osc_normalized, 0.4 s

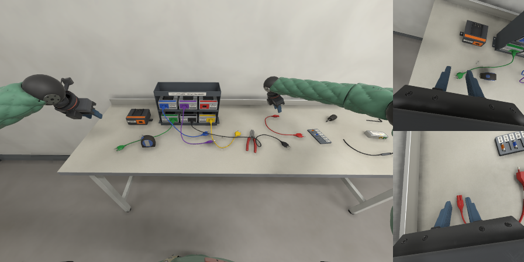R 923 -536 67, 7 -53 -85, -99 -13 0, 33. L 640 450 225, 52 0 -85, 0 -100 0, 36. Base. Head 0 43. Camera 144 1 604, 73 0 -69, 0 -100 0

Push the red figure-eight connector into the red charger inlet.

[0.004, 0.013, -0.215, -0.002, 0.001, -0.086, 0.40, 0.002, 0.002, -0.002, 0.000, 0.000, 0.000, 0.34, 0.000, 0.000, 0.000, 0.000, 0.000]
